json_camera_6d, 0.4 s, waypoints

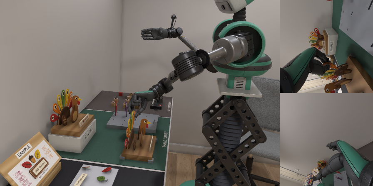R 73 -365 1592, -37 28 -89, -93 -11 35, 96, tips 15 -12 123, 21 106 124, 4 106 125, -13 107 122, -28 104 102. L -24 100 1222, -26 77 -58, 96 21 -16, 0, tips 14 -40 124, 24 -53 125, 6 -54 125, -10 -38 58, -22 -42 51. Base. Camera 589, 5 -95 -30
{"right": {"position": [0.073, -0.365, 1.592], "rotation": [0.001, -0.955, -0.298, -0.931, -0.110, 0.349], "gripper": 0.096, "thumb": [0.015, -0.012, 0.123], "index": [0.021, 0.106, 0.124], "middle": [0.004, 0.106, 0.125], "ring": [-0.013, 0.107, 0.122], "little": [-0.028, 0.104, 0.102]}, "left": {"position": [-0.024, 0.100, 1.222], "rotation": [-0.002, 0.602, 0.798, 0.965, 0.210, -0.157], "gripper": 0.000, "thumb": [0.014, -0.040, 0.124], "index": [0.024, -0.053, 0.125], "middle": [0.006, -0.054, 0.125], "ring": [-0.010, -0.038, 0.058], "little": [-0.022, -0.042, 0.051]}, "base": [0.000, 0.000, 0.000]}

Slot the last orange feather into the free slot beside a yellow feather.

{"right": {"position": [0.073, -0.365, 1.592], "rotation": [0.001, -0.955, -0.298, -0.931, -0.110, 0.349], "gripper": 0.096, "thumb": [0.015, -0.012, 0.123], "index": [0.021, 0.106, 0.124], "middle": [0.004, 0.106, 0.125], "ring": [-0.013, 0.107, 0.122], "little": [-0.028, 0.104, 0.102]}, "left": {"position": [-0.025, 0.109, 1.217], "rotation": [-0.002, 0.603, 0.798, 0.965, 0.210, -0.157], "gripper": 0.000, "thumb": [0.017, -0.057, 0.117], "index": [0.021, -0.045, 0.122], "middle": [0.005, -0.046, 0.121], "ring": [-0.010, -0.039, 0.058], "little": [-0.021, -0.041, 0.052]}, "base": [0.000, 0.000, 0.000]}
